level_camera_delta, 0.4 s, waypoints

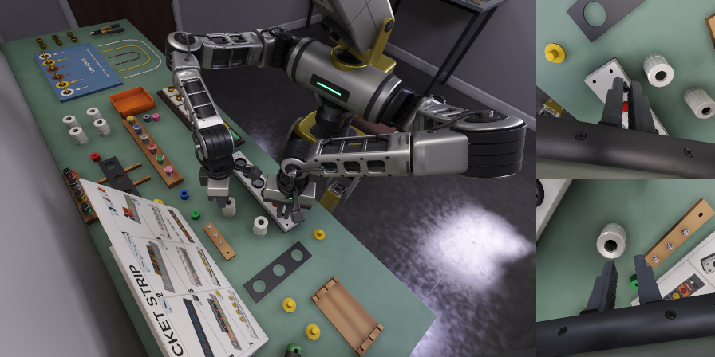R -69 603 393, 1 100 0, 4 0 -100, 22. L 91 591 350, -1 100 0, -99 -1 15, 8. Base. Camera 696, 7 79 61, 100 -9 0

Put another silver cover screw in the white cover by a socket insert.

R468530456499458501500 L546526526500470499492 B500500501
